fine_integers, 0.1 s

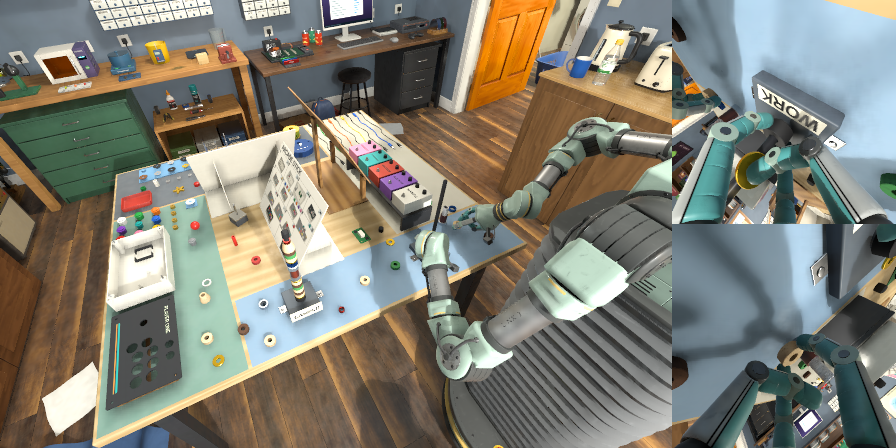R 483 43 37, 60 28 -75, 68 32 66, 36, tips 0 29 102, 24 11 149, -19 11 148. L 447 206 34, 46 -46 -76, -53 54 -65, 35, tips 0 -28 103, 21 -11 148, -23 -11 148. Base. Camera -76 753 857, 66 -27 -70, -42 -90 -5
48331,4284,3710,14075,22250,8300,3566,0,2883,10188,2417,1093,14880,-1934,1075,14797,44717,20587,3419,-10386,25114,-9300,3527,0,-2813,10255,2103,-1051,14794,-2281,-1086,14805,0,0,0

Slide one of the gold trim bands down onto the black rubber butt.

48321,4293,3718,14074,22249,8301,2100,0,2873,10195,1640,965,14670,-1134,922,14536,44683,20599,3419,-10387,25124,-9289,4150,0,-2808,10190,2503,-1251,14694,-2681,-1286,14705,-5,4,1
